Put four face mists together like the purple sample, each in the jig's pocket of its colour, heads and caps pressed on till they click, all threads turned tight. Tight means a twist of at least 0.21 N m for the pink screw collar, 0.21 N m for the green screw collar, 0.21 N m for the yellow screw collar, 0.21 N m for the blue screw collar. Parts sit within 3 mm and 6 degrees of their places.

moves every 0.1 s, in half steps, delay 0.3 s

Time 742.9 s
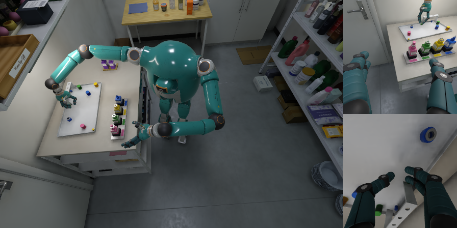C559 R291744425495600503417497445022t500480645i512518647m488519647e350669471 L432706342413547514520507598126t500575646i512426647m488426647e551699354

R493502500
hold
R500500500502500501500
hold
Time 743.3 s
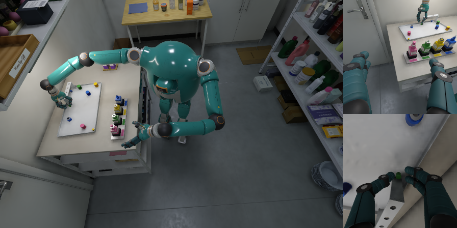C559 R286744425494600502416496445022t500480645i512518647m488519647e350674465 L432706342413547514520508598126t500575646i512426647m488426647e551698354

hold
hold
R497508505500504500500t500501500i500498500m500498500
R495518511503510500500t500505499i500496499m500496499
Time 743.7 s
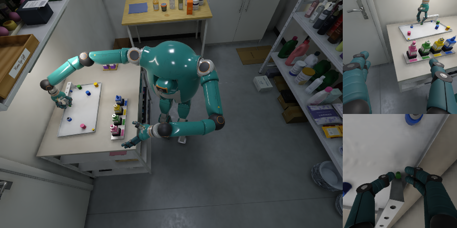C559 R286744425494600503416496445022t500480645i512518647m488519647e350674465 L432706342413547514520508598126t500575646i512426647m488426647e551698354

R495524514503510500500t500501500i500498500m500499500
R496524512502508501500t500504499i500496499m500496499
R499524509t500499500i500501500m500501500
R499522504m500501500
R499512502t500499501
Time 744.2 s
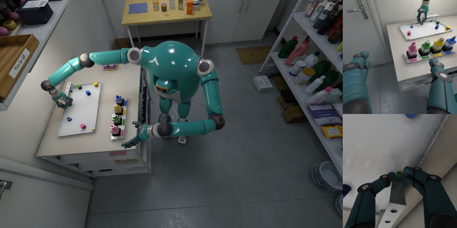C559 R285749428494600505413497451016t500483645i512516646m488516646e350676464 L432706342413547514520508598126t500575646i512426647m488426647e551698354

hold
Rt500500501
hold
Rt500504500i500496500m500497500
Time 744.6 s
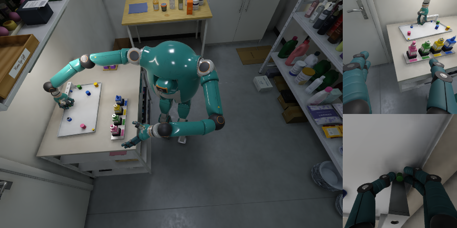C559 R285752428494600505413497451018t500482645i512517646m488517646e350678464 L432706342413547514520508598126t500575646i512426647m488426647e551698354

Rt500505500m500496500
R500500500t500505500i500495500m500496500
Rt500505500i500495500m500496500
Rt500499500i500495500m500501500
Rt500499500i500495500
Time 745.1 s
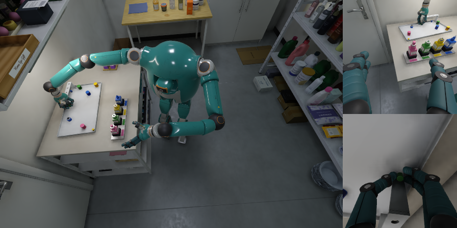C559 R285752428494600505413497451011t500486646i512513646m488515647e350677464 L432706342413547514520508598126t500575646i512426647m488426647e551698354

Ri500495500
Ri500495500
Rt500504499i500499499m500497499
Rt500505498i500499499m500496499
